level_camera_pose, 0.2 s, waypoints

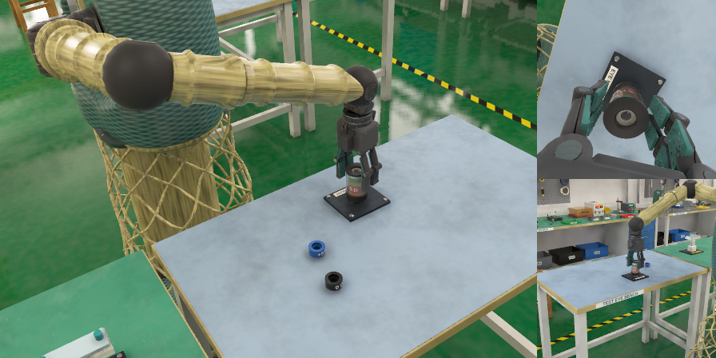R 136 774 1058, 0 100 0, 66 0 -75, 63. Base. Camera 852, -6 59 81, 100 9 0
R534694514500600500566500425063 B500500500

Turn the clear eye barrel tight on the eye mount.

R534694514500600500592500461063
